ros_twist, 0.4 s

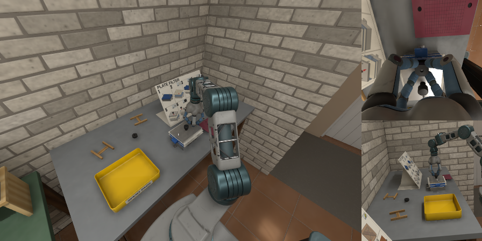R 432 -412 101, 0 0 -100, -67 74 0, 28, tips 0 -23 155, 23 0 156, 0 24 156, -24 0 156. Base. Camera 1 105 705, 55 -51 -66, -69 -73 0

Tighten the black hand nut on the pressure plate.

twist: {linear: {x: 0.000, y: 0.000, z: 0.000}, angular: {x: 0.01, y: 0.00, z: -1.56}}
gripper: {position: 0.014}
thumb: {thumb_x: 0.000, thumb_y: 0.000, thumb_z: 0.000}
index: {index_x: 0.000, index_y: 0.000, index_z: 0.000}
middle: {middle_x: 0.000, middle_y: 0.000, middle_z: 0.000}
ring: {ring_x: 0.000, ring_y: 0.000, ring_z: 0.000}
cmd_vel: {linear: {x: 0.000, y: 0.000}, angular: {z: 0.000}}
